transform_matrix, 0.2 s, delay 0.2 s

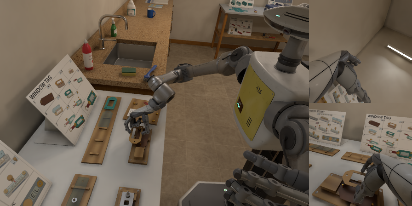R 555 -68 55, 8 47 -88, 99 -11 3, 30, tips 15 19 123, 17 82 125, 7 48 70, -11 45 62. L 341 427 492, 80 -60 4, -55 -75 -37, 104, tips 9 10 133, 25 -112 135, 7 -113 135, -11 -113 131. Base. Camera 508 642 765, -3 -80 -59, -100 -1 6
right matrix: 0.081 0.993 0.082 0.555 0.874 -0.110 0.474 -0.068 0.480 0.033 -0.877 0.055; gripper: 0.030; thumb: 0.015 0.019 0.123; index: 0.017 0.082 0.125; middle: 0.007 0.048 0.070; ring: -0.011 0.045 0.062
left matrix: -0.247 -0.547 0.800 0.341 -0.275 -0.752 -0.599 0.427 0.929 -0.368 0.035 0.492; gripper: 0.104; thumb: 0.009 0.010 0.133; index: 0.025 -0.112 0.135; middle: 0.007 -0.113 0.135; ring: -0.011 -0.113 0.131
base: 0.000 0.000 0.000

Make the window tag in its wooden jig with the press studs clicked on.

right matrix: 0.079 0.993 0.084 0.533 0.870 -0.110 0.480 -0.067 0.486 0.035 -0.873 0.053; gripper: 0.014; thumb: 0.014 0.023 0.123; index: 0.017 0.078 0.124; middle: 0.007 0.048 0.069; ring: -0.010 0.045 0.063
left matrix: -0.247 -0.547 0.800 0.341 -0.276 -0.752 -0.599 0.427 0.929 -0.368 0.035 0.491
base: 0.000 0.000 0.001
